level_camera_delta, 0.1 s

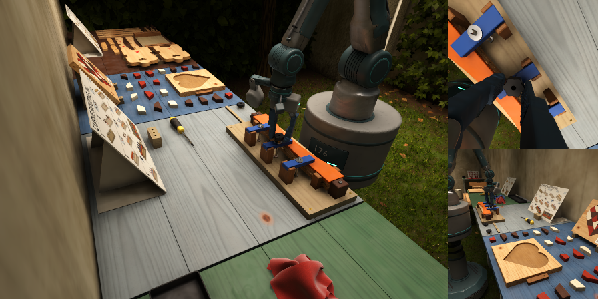R 179 488 785, 0 100 0, -90 0 45, 35. Base. Camera 597, 2 58 82, 100 -3 0

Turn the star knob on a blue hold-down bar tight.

R506500506501550500465 B500500500
